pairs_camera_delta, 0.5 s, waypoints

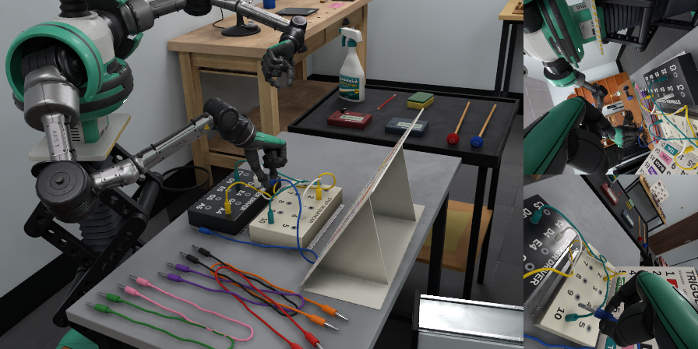R 19 13 1257, 27 91 31, 59 -41 70, 2, tips 15 34 125, 16 58 125, 7 45 62, -10 42 56, -22 42 51. L 57 -249 1507, 27 77 -58, 96 -17 22, 8, tips 15 -30 124, 15 -63 125, 6 -43 74, -10 -40 66, -22 -39 59. Base. Camera 1550, -7 -89 -46

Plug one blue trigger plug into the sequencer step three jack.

R: position x=+69 y=-27 z=+34 rotation rx=-12.6 ry=+11.0 rz=-14.6 grip=-2 thumb thumb_x=+1 thumb_y=+15 thumb_z=-5 index index_x=+2 index_y=-13 index_z=-4 middle middle_x=+0 middle_y=+0 middle_z=+0 ring ring_x=+0 ring_y=+0 ring_z=+0 little little_x=+0 little_y=+0 little_z=+0 | L: position x=+0 y=+0 z=+0 grip=+1 thumb thumb_x=+0 thumb_y=+0 thumb_z=+0 index index_x=+0 index_y=+0 index_z=+1 middle middle_x=+0 middle_y=+0 middle_z=+0 ring ring_x=+0 ring_y=+0 ring_z=-1 little little_x=+1 little_y=-1 little_z=-1 | base forward=+0 left=+0 turn_left=+0.0
